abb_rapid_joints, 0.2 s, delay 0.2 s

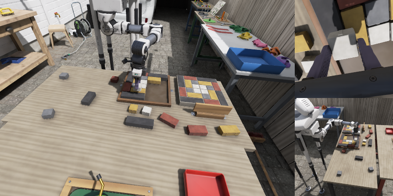R joints -84 92 87 101 86 92 77, 668 279 904, 0 -2 -100, -100 6 -1, 49. Torso joints 610. Base. Camera 1328 365 1405, -74 -2 -68, -9 99 6
MoveAbsJ [-84.0,92.5,86.7,100.8,86.2,92.3,76.6], vmax, fine, tool0;
g_MoveTo 48.6;
Set_torso [610.0];
Set_base [0.0,0.0,0.0];

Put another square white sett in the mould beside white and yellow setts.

MoveAbsJ [-99.2,92.0,86.5,108.5,86.2,92.1,82.3], vmax, fine, tool0;
g_MoveTo 38.8;
Set_base [-0.2,0.1,0.0];
